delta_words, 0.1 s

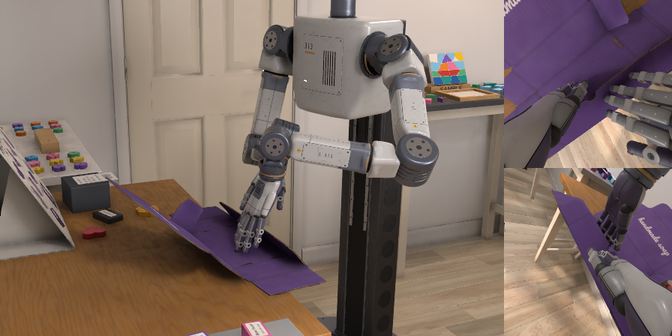R 57 642 1735, 0 100 0, -41 0 -91, 30, tips 55 104 75, 26 143 97, 4 153 102, -15 146 96, -40 123 85. L 55 622 1604, 45 84 31, 77 -54 35, 31, tips 55 -104 75, 27 -144 96, 5 -156 99, -18 -145 98, -40 -121 88. Base. Camera 1493, 0 28 96, 100 0 0

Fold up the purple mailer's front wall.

R left 8 down 6 near 2 cw 1t500500500m500500500r494499500l500500501 L right 5 down 10 away 1 tipaway 2 tipright 4 close 15t500500499i500500500m497515515r500500500l499498497 B500500500
